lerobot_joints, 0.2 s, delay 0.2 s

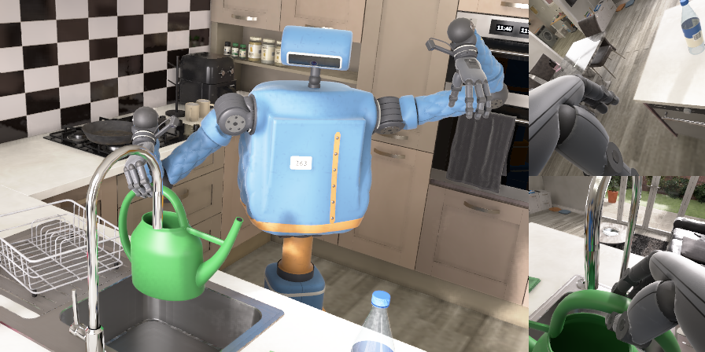R joints -17 36 69 138 66 -97 41, 290 -500 324, 38 35 -86, 77 -64 8, 2, tips 17 39 121, 25 63 124, 6 52 123, -13 53 119. L joints 131 68 -72 118 101 -108 51, 338 322 565, 0 0 -100, -100 0 0, 96, tips 17 13 122, 29 -106 123, 6 -107 125, -18 -107 121. Torso joints 529. Camera 1851 -603 935, -91 23 -34, 22 97 7
{"right_j1.pos": -16.7, "right_j2.pos": 36.2, "right_j3.pos": 68.6, "right_j4.pos": 137.6, "right_j5.pos": 66.4, "right_j6.pos": -97.1, "right_j7.pos": 41.4, "right_grip.pos": 3, "right_thumb_x.pos": 16.8, "right_thumb_y.pos": 38.8, "right_thumb_z.pos": 121.2, "right_index_x.pos": 25.0, "right_index_y.pos": 63.4, "right_index_z.pos": 124.1, "right_middle_x.pos": 5.6, "right_middle_y.pos": 52.1, "right_middle_z.pos": 123.3, "right_ring_x.pos": -13.1, "right_ring_y.pos": 52.9, "right_ring_z.pos": 119.2, "left_j1.pos": 130.6, "left_j2.pos": 68.5, "left_j3.pos": -71.5, "left_j4.pos": 117.8, "left_j5.pos": 101.0, "left_j6.pos": -108.0, "left_j7.pos": 51.3, "left_grip.pos": 100, "left_thumb_x.pos": 16.9, "left_thumb_y.pos": 12.6, "left_thumb_z.pos": 122.0, "left_index_x.pos": 29.1, "left_index_y.pos": -106.0, "left_index_z.pos": 123.5, "left_middle_x.pos": 5.6, "left_middle_y.pos": -106.9, "left_middle_z.pos": 124.6, "left_ring_x.pos": -18.0, "left_ring_y.pos": -107.0, "left_ring_z.pos": 121.0, "t1.pos": 528.5}

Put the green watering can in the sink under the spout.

{"right_j1.pos": -19.2, "right_j2.pos": 26.1, "right_j3.pos": 62.8, "right_j4.pos": 132.6, "right_j5.pos": 58.1, "right_j6.pos": -87.3, "right_j7.pos": 31.4, "right_grip.pos": 0, "right_thumb_x.pos": 20.9, "right_thumb_y.pos": 67.9, "right_thumb_z.pos": 107.2, "right_index_x.pos": 23.0, "right_index_y.pos": 38.4, "right_index_z.pos": 113.1, "right_middle_x.pos": 5.6, "right_middle_y.pos": 46.0, "right_middle_z.pos": 120.7, "right_ring_x.pos": -13.1, "right_ring_y.pos": 48.9, "right_ring_z.pos": 117.2, "left_j1.pos": 130.6, "left_j2.pos": 68.4, "left_j3.pos": -71.5, "left_j4.pos": 117.8, "left_j5.pos": 101.0, "left_j6.pos": -108.0, "left_j7.pos": 51.3, "left_grip.pos": 100, "left_thumb_x.pos": 16.9, "left_thumb_y.pos": 12.6, "left_thumb_z.pos": 122.0, "left_index_x.pos": 29.1, "left_index_y.pos": -106.0, "left_index_z.pos": 123.5, "left_middle_x.pos": 5.6, "left_middle_y.pos": -106.9, "left_middle_z.pos": 124.6, "left_ring_x.pos": -18.0, "left_ring_y.pos": -107.0, "left_ring_z.pos": 121.0, "t1.pos": 528.1}
